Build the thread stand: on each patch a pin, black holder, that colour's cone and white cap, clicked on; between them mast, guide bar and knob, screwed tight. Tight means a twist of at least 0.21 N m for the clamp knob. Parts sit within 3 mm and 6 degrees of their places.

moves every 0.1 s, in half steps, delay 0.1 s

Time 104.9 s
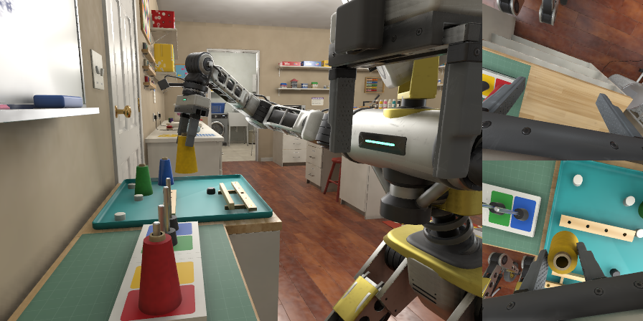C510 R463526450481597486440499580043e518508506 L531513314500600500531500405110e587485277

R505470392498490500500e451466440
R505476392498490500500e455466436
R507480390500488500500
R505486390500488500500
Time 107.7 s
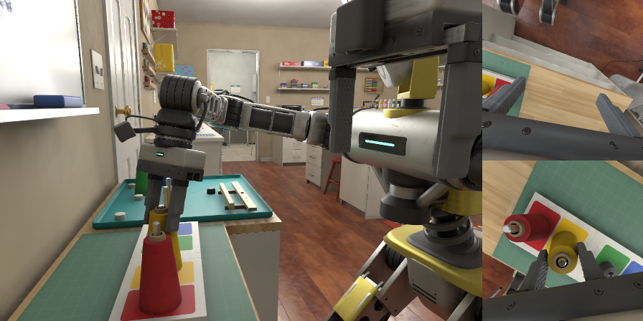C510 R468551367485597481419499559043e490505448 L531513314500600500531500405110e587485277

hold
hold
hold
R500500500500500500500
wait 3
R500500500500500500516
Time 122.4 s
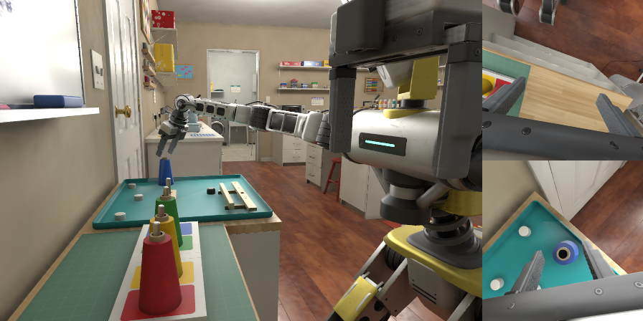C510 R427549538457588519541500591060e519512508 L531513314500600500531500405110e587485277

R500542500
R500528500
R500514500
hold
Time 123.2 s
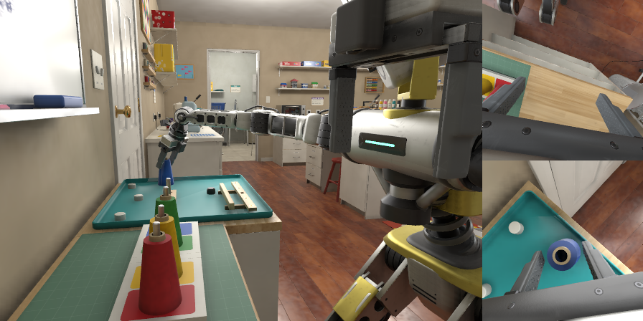C510 R427558537457588519541500591046e520515509 L531513314500600500531500405110e587485277

hold
R502496496500498500500
R507484476500492500500
R510468450500484500500
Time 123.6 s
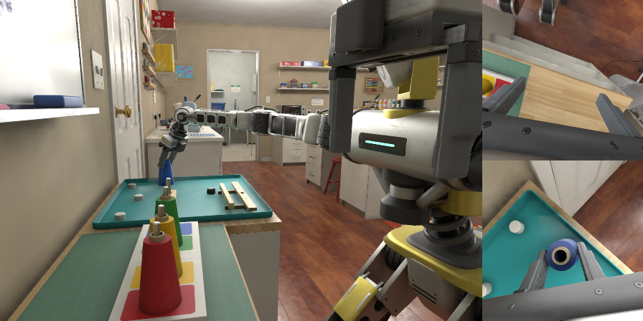C510 R427558537457588519539500592044e520515509 L531513314500600500531500405110e587485277

R518462425500476500500
R523464405498472500500
R525464399498468500500
R525464395500468500500
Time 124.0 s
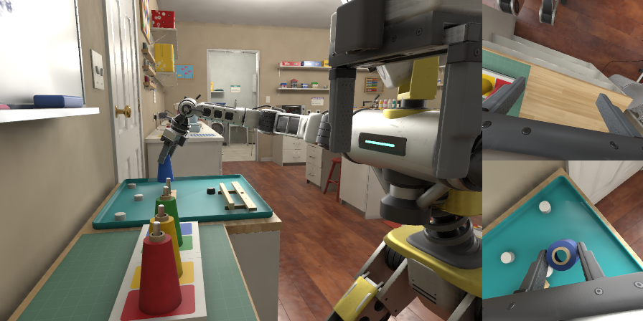C510 R431550519454588511522500598044e527515513 L531513314500600500531500405110e587485277

R525464395500468500500
R525464395498466500500
R527466397498466498500
R527466397498468498500
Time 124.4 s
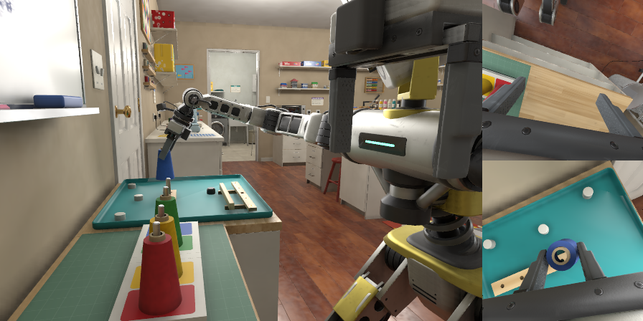C510 R437542497453588499497500600044e530515515 L531513314500600500531500405110e587485277

R525464395500468500500e490484492
R525464395500466500500
R527464397498466500500
R527466399498468500500
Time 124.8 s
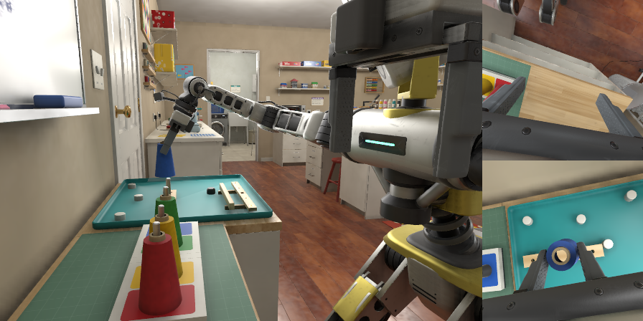C510 R443535474455588488473499596044e527512514 L531513314500600500531500405110e587485277

R527464397500468500500
R527464397500468500500
R527464397500468500500
R529464397500468500500
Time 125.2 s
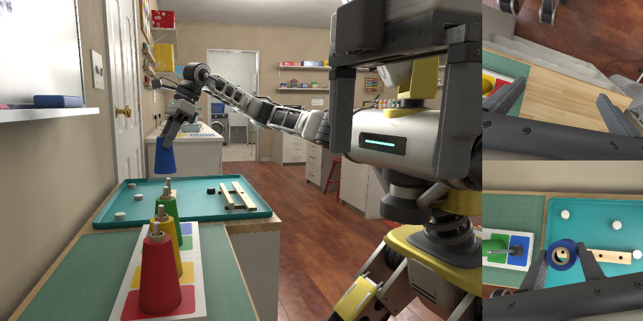C510 R448527452459588477451500587044e521509509 L531513314500600500531500405110e587485277

R529466397498468500500e464468462
R529470399498468500500
R529480397500466500500
R527492399500468500500
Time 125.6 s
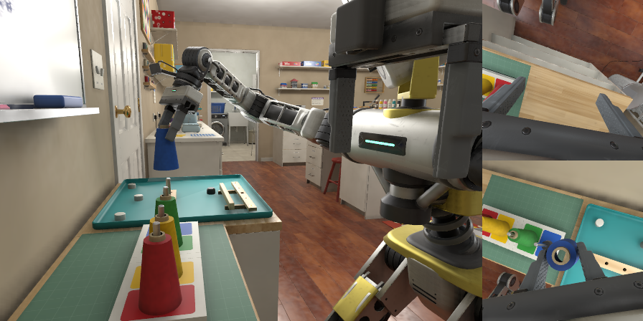C510 R455520429466588468431500572044e513503501 L531513314500600500531500405110e587485277

R522502419498474500500
R517510443498482500500
R509508470500490500500
hold
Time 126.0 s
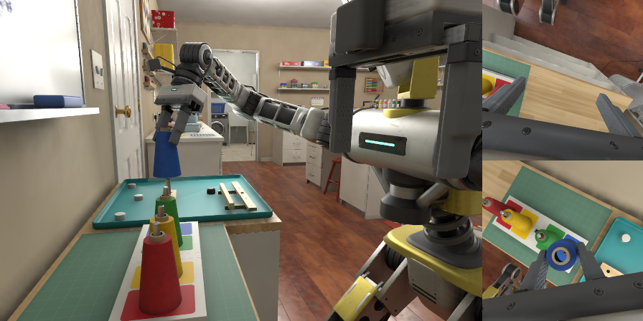C510 R459521413472588462419500559044e507501493 L531513314500600500531500405110e587485277

hold
hold
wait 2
R498500502
hold
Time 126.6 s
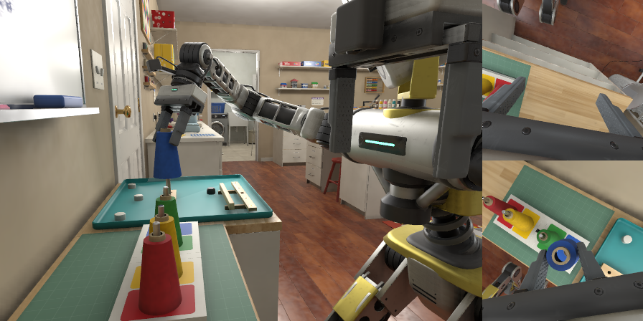C510 R459521413472588462419500559044e506500493 L531513314500600500531500405110e587485277

hold
hold
R502502502
R502508502
R502528500
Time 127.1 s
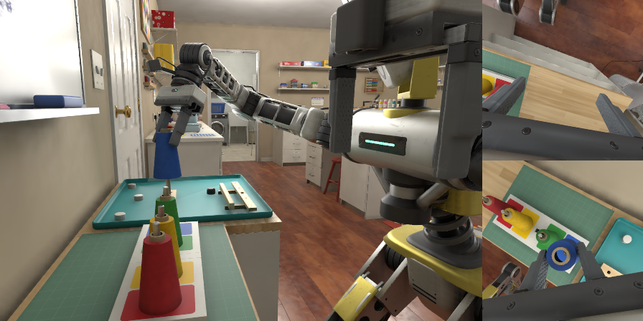C510 R459522414472588462419500559044e506501493 L531513314500600500531500405110e587485277

R500548500
R500568500
R500582500e507524516
R500588500
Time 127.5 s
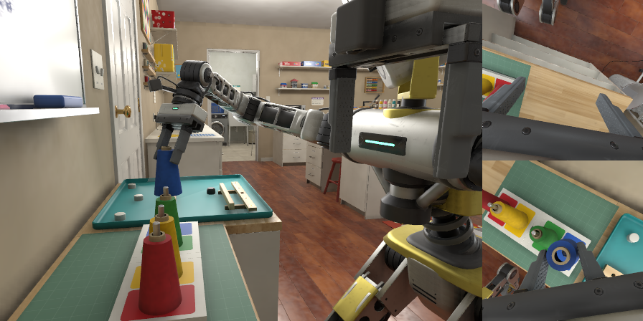C510 R459534414472588462419500559044e507505495 L531513314500600500531500405110e587485277

R502584502
R502574500
R500556500
R500532500
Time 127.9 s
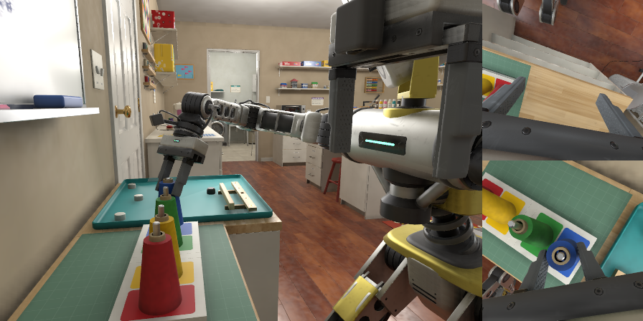C510 R460551414472588462419500559044e508510498 L531513314500600500531500405110e587485277

hold
hold
hold
R500502500500500500516
hold
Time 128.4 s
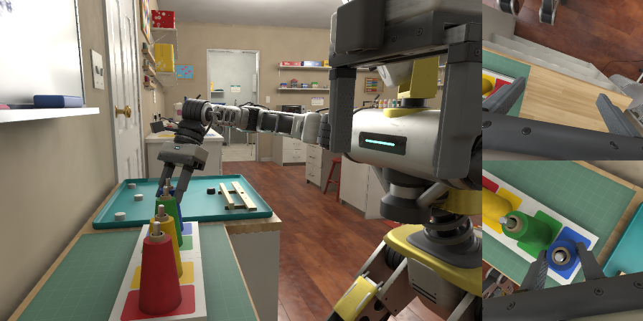C510 R459553414472588462419500559044e508512498 L531513314500600500531500405110e587485277

R500500500
hold
R500482500
R500452500
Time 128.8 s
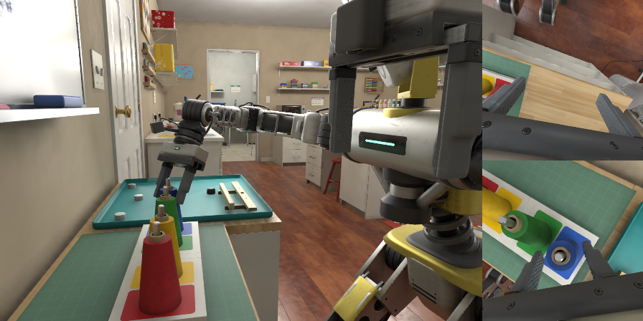C510 R460553414472588462419500559060e508512498 L531513314500600500531500405110e587485277

R496426504500500500482
R488408509
R469412523500502500500e497466488
R444430539500504500500
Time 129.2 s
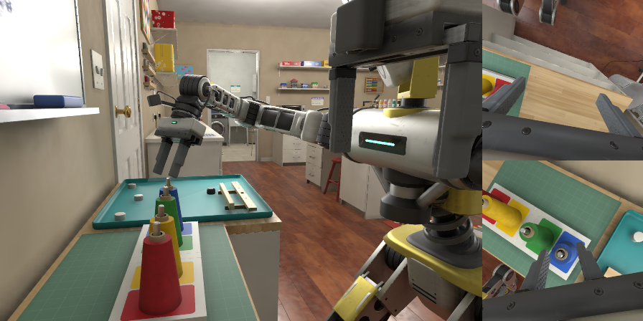C510 R457536415472588462419500559042e508508497 L531513314500600500531500405110e587485277

R425454554500506500500
R417472560500506500500
R415492562500506500500
R417516562500508500500
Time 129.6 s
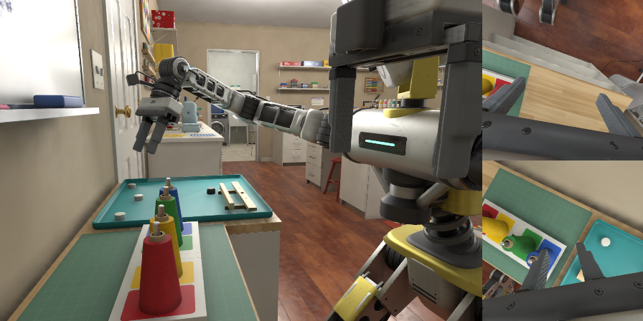C510 R441527427471588463421500562042e506504495 L531513314500600500531500405110e587485277

R427544555
R442570543502504502500
R454590534502504502500
R463598528500504500500
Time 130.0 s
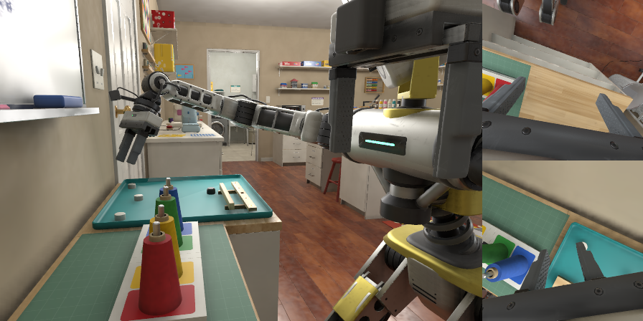C510 R427538438470588464424500565042e504507492 L531513314500600500531500405110e587485277

R469602523500504500500
R473602521
R479590517e496528496
R490570510e498520498
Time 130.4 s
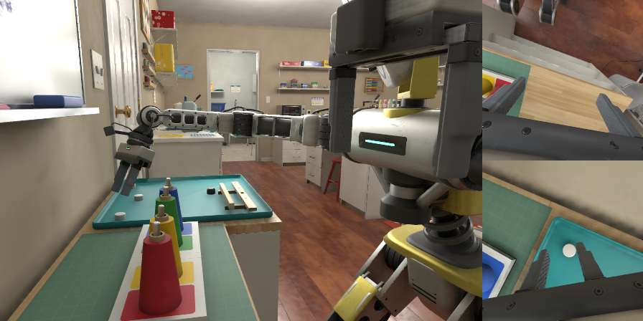C510 R420560443469589465425500566042e503515492 L531513314500600500531500405110e587485277

R496546502e500512500
hold
R500502500
R500498500
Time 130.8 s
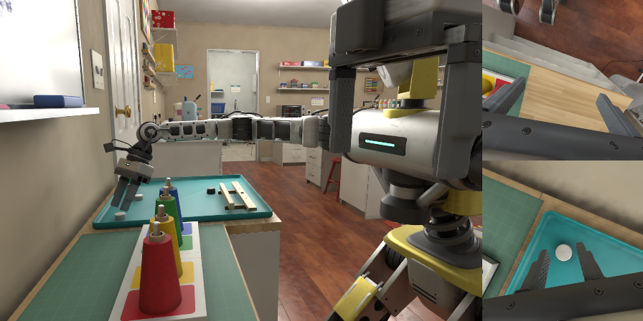C510 R419569443469588465425500566042e502518491 L531513314500600500531500405110e587485277

R500500500500502500500
hold
hold
R500512500
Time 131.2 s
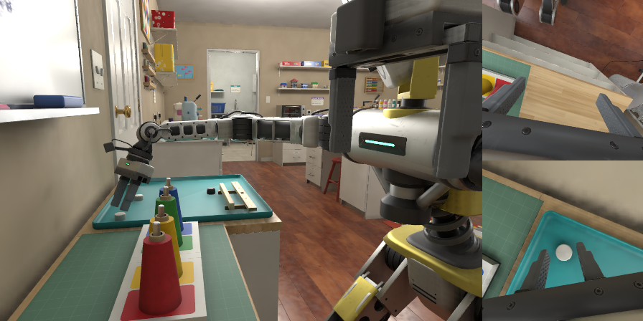C510 R419569443469588465426500567042e503518491 L531513314500600500531500405110e587485277

R500524500
R500528500
R500522498
R502514500
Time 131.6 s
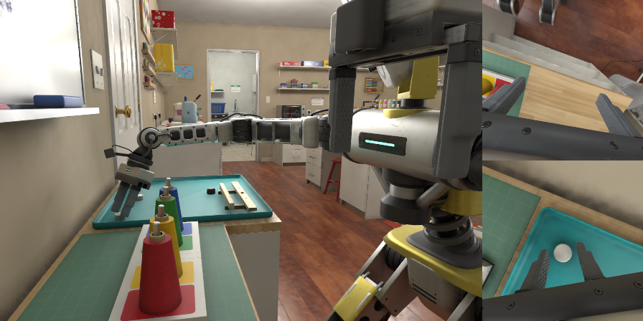C510 R419573443469588465426500567042e502520491 L531513314500600500531500405110e587485277

R500506500
R500502500
hold
R500500500500500500460
R500500500500500500460
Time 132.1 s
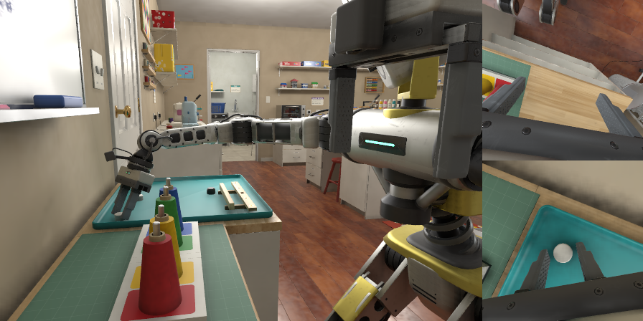C510 R419575443469588465426500567042e502521491 L531513314500600500531500405110e587485277

R500500500500500500469
hold
R500496500
R502468498
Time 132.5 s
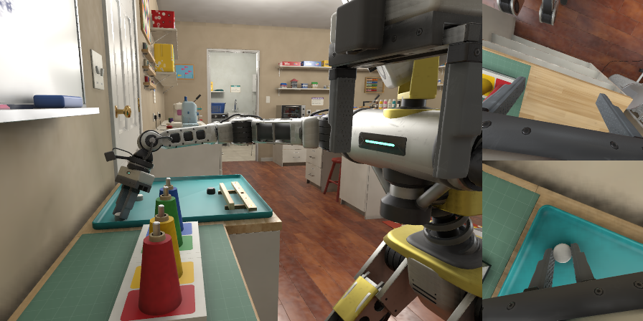C510 R419575443469588465426500567027e502521491 L531513314500600500531500405110e587485277

R504436494
R504410490500498500500
R507398488
R507392486
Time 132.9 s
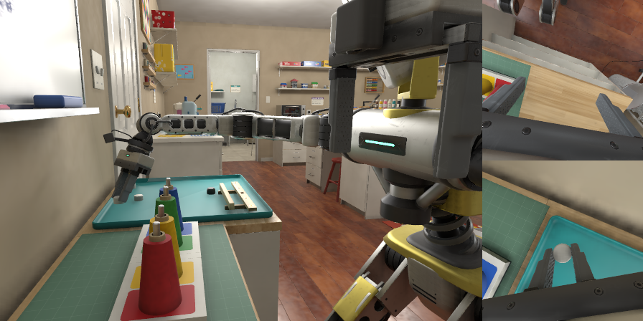C510 R420560442469588465425500566027e503517492 L531513314500600500531500405110e587485277

R507390484
R507392486
R507392486
R507392486500498500500
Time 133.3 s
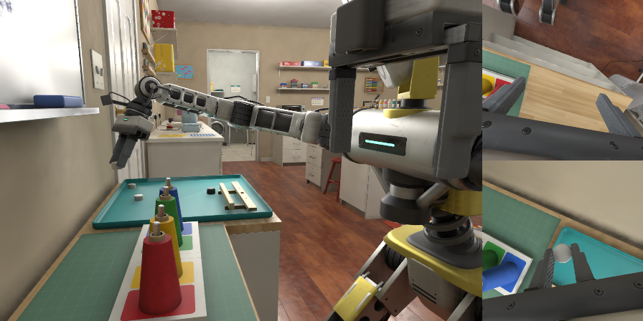C510 R422536439469588465425500566027e502508489 L531513314500600500531500405110e587485277

R507390486e494446466
R507390486e496440460
R509392486
R507394486
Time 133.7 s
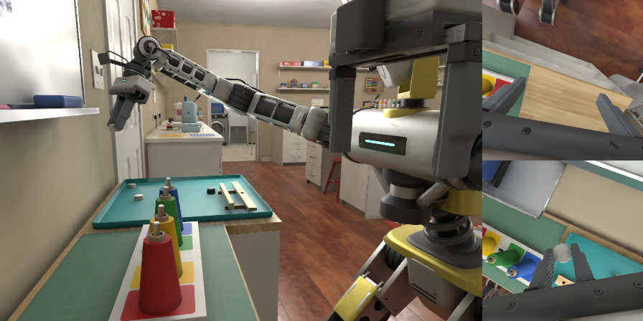C510 R423512436469588465425500566027e500497481 L531513314500600500531500405110e587485277

R507394484500498500500
R518410467
R529434447500498500500
R537476430500496500500
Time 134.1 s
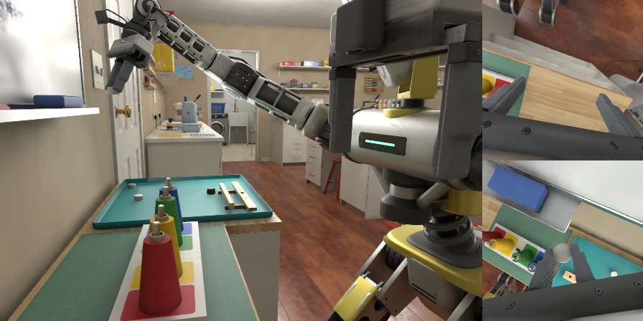C510 R427491430470588464424500565027e500484468 L531513314500600500531500405110e587485277

R546516414500494500500
R548544412500494500500
R548552414498494500500
R546556416498494500500
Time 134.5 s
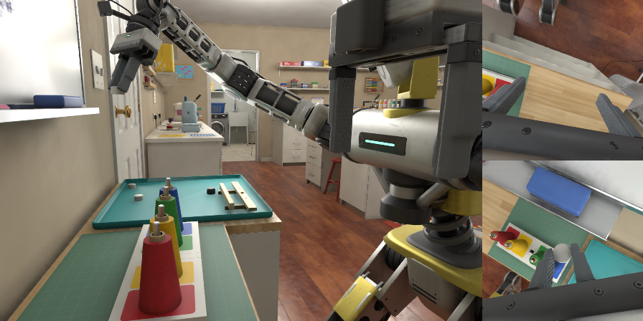C510 R436495412471588464421499562027e500485469 L531513314500600500531500405110e587485277

R546556416498494500500
R546556416500494498500
R546556416500494498500e491510482
R546556416500494500500
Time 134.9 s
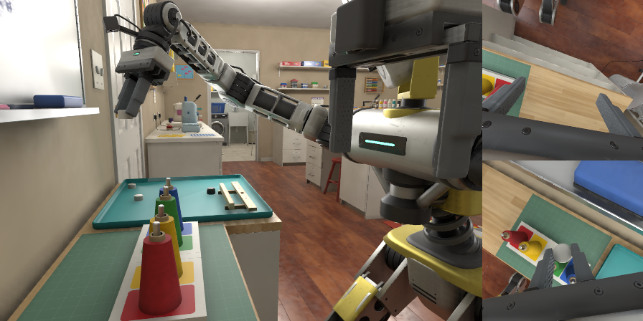C510 R446507394473588462419500558027e498490469 L531513314500600500531500405110e587485277

R546556416500494500500
R546556416500494500500
R546554418498494500500
R546554418498494500500
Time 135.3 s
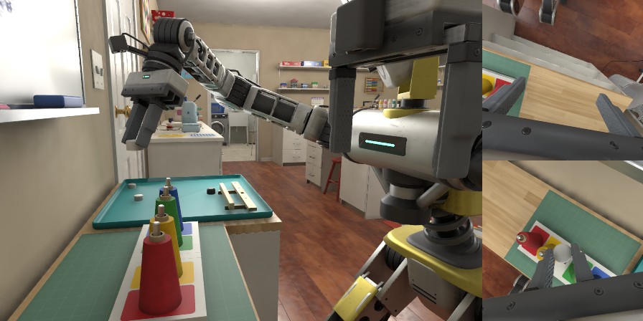C510 R457519375474588461416500555027e495492462 L531513314500600500531500405110e587485277

R546556418500496500500
R546556416500496500500
R544552420500494500500
R535544436
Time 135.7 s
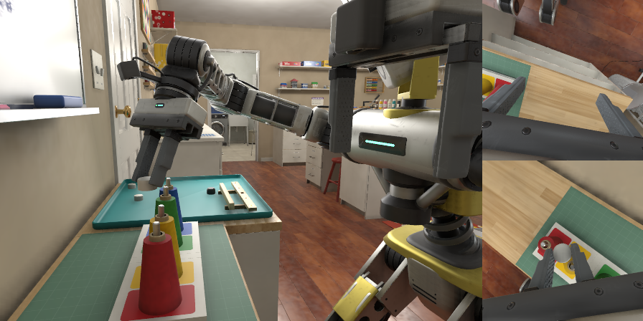C510 R467531357476588460414500552027e493495451 L531513314500600500531500405110e587485277

R526534455500496500500
R513518479
R502506494
hold
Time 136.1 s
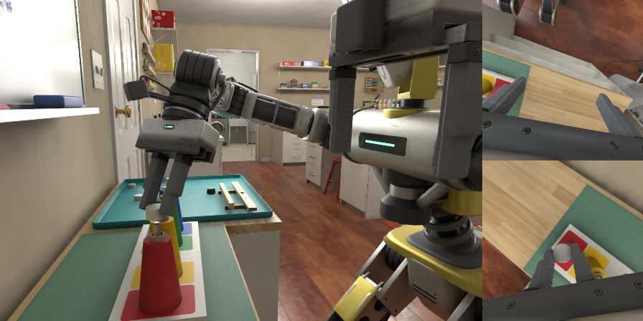C510 R471537349477588460413500550027e492497443 L531513314500600500531500405110e587485277

hold
R500510500
R500520500
R500528500e498506506
R500530500
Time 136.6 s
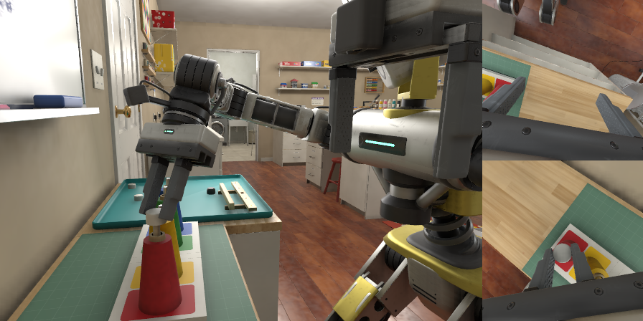C510 R471540349477588460413500550027e492498443 L531513314500600500531500405110e587485277

R500530500
R500536502
R500536502502500498500
hold
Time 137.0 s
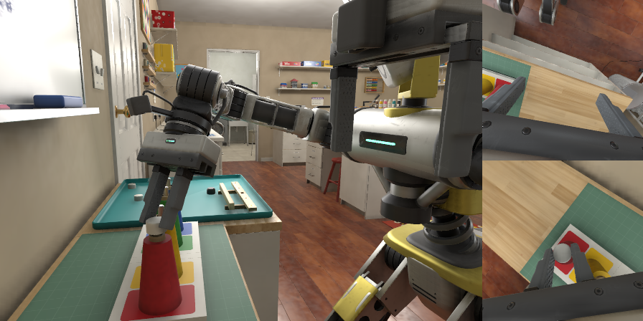C510 R471542349475587457413500550027e492499444 L531512314500600500531500405110e587485277

R500536504
hold
R500532502
R500518502
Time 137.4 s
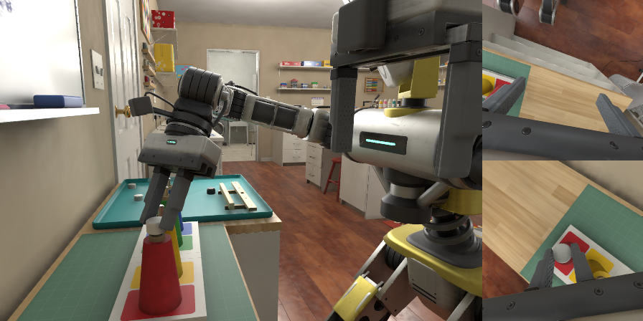C510 R471542349475586456413500550027e492500444 L531513314500600500531500405110e587485277

R500504502508500496515
R500502502
R500496500
hold
